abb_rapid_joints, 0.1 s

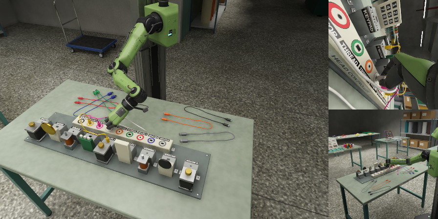R joints 11 58 79 -99 37, 346 -681 69, -59 -31 -75, 39 -92 8, 1, tips 13 36 124, 16 58 126, 6 46 62, -10 43 56. Torso joints 631. Base. Camera 1052 -982 796, -54 53 -66, 70 71 -1
MoveAbsJ [11.1,58.4,79.2,-99.0,37.2], vmax, fine, tool0;
g_MoveTo 0.8;
Set_thumb [12.6,36.1,124.4];
Set_index [15.6,58.5,126.4];
Set_middle [6.1,45.5,62.1];
Set_ring [-10.0,42.8,55.6];
Set_torso [630.8];
Set_base [0.0,0.0,0.0];

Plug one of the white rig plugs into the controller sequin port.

MoveAbsJ [11.0,58.5,78.8,-98.5,37.3], vmax, fine, tool0;
g_MoveTo 0.1;
Set_thumb [12.6,36.6,124.4];
Set_index [15.6,58.0,126.4];
Set_middle [6.0,45.1,62.5];
Set_ring [-9.9,42.4,55.6];
